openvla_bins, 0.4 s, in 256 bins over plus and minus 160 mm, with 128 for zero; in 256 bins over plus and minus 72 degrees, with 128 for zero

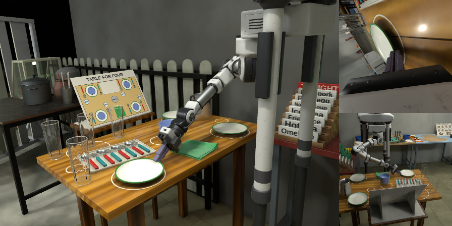R -48 183 1038, -53 76 -37, 48 63 62, 3. Base. Camera 1216, -5 -96 -27

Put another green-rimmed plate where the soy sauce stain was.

128 129 128 128 128 128 37 128 128 128
